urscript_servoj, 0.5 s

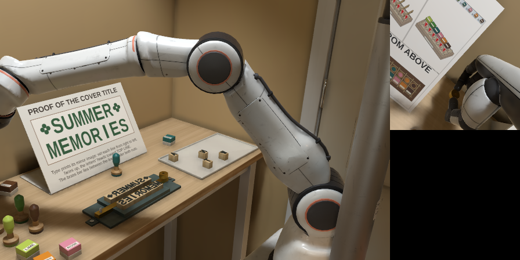R joints -35 34 71 -32 48 21, 710 423 85, 1 1 -100, 98 22 1, 8, tips 25 46 154, 25 86 156, 9 64 89, -14 60 79, -31 60 72. Torso joints 372. Base. Camera -209 731 571, 60 -71 -37, -75 -66 5
servoj([-0.6141, 0.5960, 1.2340, -0.5651, 0.8367, 0.3691])
rq_move(241)
set_thumb([0.025, 0.046, 0.154])
set_index([0.025, 0.086, 0.156])
set_middle([0.009, 0.064, 0.089])
set_ring([-0.014, 0.060, 0.079])
set_little([-0.031, 0.060, 0.072])
set_torso([0.372])
set_base([0.000, 0.000, 0.0000])

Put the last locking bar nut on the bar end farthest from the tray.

servoj([-0.6110, 0.2598, 1.7132, -0.6515, 0.7175, 0.5820])
rq_move(255)
set_thumb([0.025, 0.054, 0.151])
set_index([0.026, 0.080, 0.153])
set_ring([-0.014, 0.061, 0.079])
